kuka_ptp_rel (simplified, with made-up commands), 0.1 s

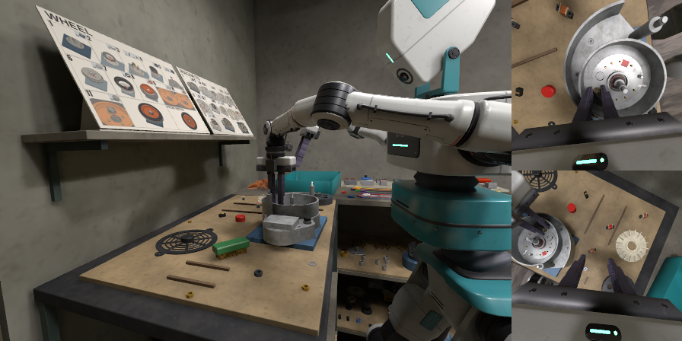R joints 125 75 -98 121 -82 91 -142, 428 -321 1063, 37 5 -93, 14 -99 0, 54. L joints 106 -13 -107 54 -65 83 132, 493 -101 939, 0 0 -100, -94 35 0, 19. Torso joints 327. Base. Camera 413 709 1153, 18 -98 -11, -98 -18 -3

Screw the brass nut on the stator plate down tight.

L: PTP_REL {A1 0.07, A2 -0.02, A3 0.00, A4 0.06, A5 0.03, A6 0.01, A7 0.50}
L: GRIP(0.0)
